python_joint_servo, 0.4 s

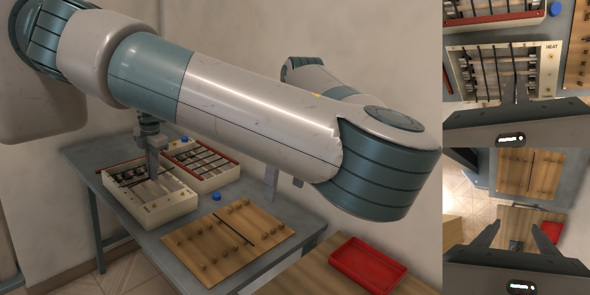R joints 63 72 -69 128 80 -91 -35, 444 -381 300, 0 0 -100, 100 0 0, 88. L joints 72 32 -118 122 -127 69 -72, 397 133 93, 1 0 -100, 10 -100 0, 5. Torso joints 919. Base. Camera -103 -767 725, 60 66 -45, 76 -65 5
right.servo_j([1.096, 1.254, -1.212, 2.241, 1.396, -1.584, -0.610])
right.gripper.move(0.088)
left.servo_j([1.250, 0.553, -2.063, 2.134, -2.210, 1.206, -1.264])
left.gripper.move(0.005)
torso.move(0.919)
base.move(0.000, 0.000, 0.000)

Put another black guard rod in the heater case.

right.servo_j([1.095, 1.254, -1.213, 2.240, 1.394, -1.583, -0.610])
left.servo_j([1.247, 0.571, -2.118, 2.111, -2.246, 1.150, -1.365])
left.gripper.move(0.000)
